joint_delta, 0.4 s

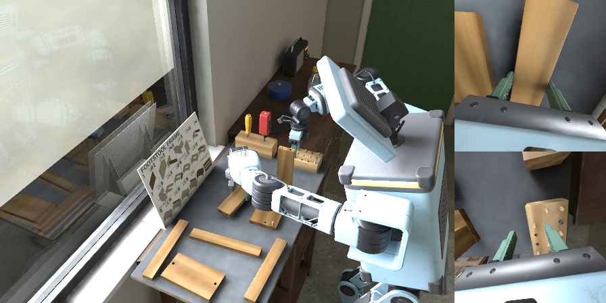R joints 119 63 -115 112 92 -71 42, 434 -324 940, 0 7 -100, 8 -99 -7, 58. L joints 103 -5 -107 48 97 -73 134, 570 -27 883, 1 -1 -100, 99 -15 1, 64. Torso joints 472. Base. Camera 37 1062 2078, 37 -69 -62, -89 -45 -4

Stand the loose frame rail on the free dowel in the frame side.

R463543554493640575225528 L531619539670525567324490 T501 B500500500
